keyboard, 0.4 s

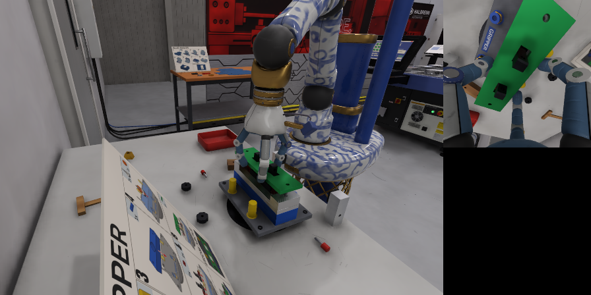R 93 270 460, -1 100 0, -91 -1 -42, 70, tips 0 -46 147, 35 21 146, -36 21 146. Base. Camera 394, 1 44 90, 100 -2 0

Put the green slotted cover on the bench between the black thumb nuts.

> a2 r32 x15
